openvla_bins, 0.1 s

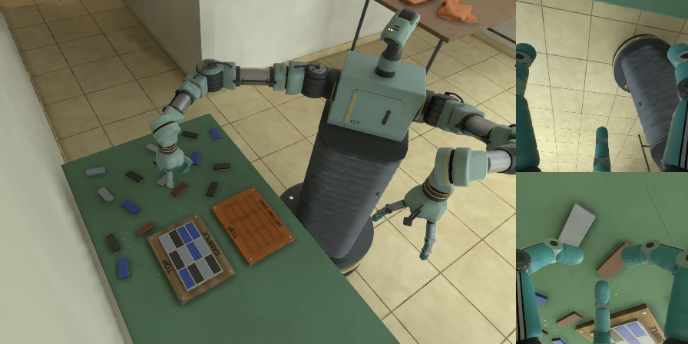R -301 19 1251, -7 64 76, 89 38 -24, 45, tips 0 -30 132, 26 15 132, -26 15 132. L 387 141 910, -8 64 76, -95 -27 13, 142, tips 0 82 147, 71 -41 147, -71 -41 147. Base. Camera 1830, 8 -64 -76

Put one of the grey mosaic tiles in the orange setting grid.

123 128 132 127 129 130 80 128 128 128 128 128 128 128 128 128 128 128 128 128 128 128 255 128 128 128 128 128 128 128 128 128 128 128 128
